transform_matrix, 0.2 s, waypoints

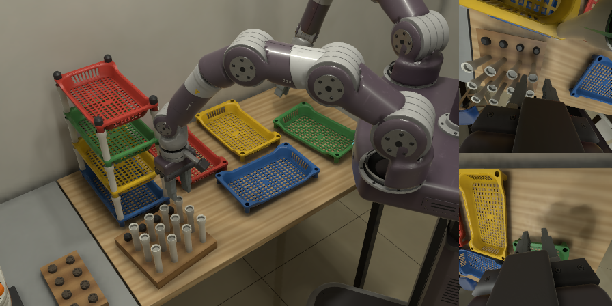R 450 -425 92, 28 16 -95, -29 -92 -25, 25. L 552 174 138, 0 -1 -100, -46 -89 0, 34. Base. Camera 92 994 1037, 28 -71 -64, -94 -35 -2
right matrix: 0.914 -0.292 0.283 0.450 -0.346 -0.924 0.164 -0.425 0.213 -0.248 -0.945 0.092; gripper: 0.025
left matrix: 0.886 -0.463 0.001 0.552 -0.463 -0.886 -0.005 0.174 0.004 0.004 -1.000 0.138; gripper: 0.034
base: 0.000 0.000 0.000

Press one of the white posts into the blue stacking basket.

right matrix: 0.914 -0.292 0.283 0.450 -0.346 -0.924 0.164 -0.424 0.213 -0.247 -0.945 0.092
left matrix: 0.886 -0.463 0.002 0.553 -0.463 -0.886 -0.005 0.176 0.004 0.004 -1.000 0.131
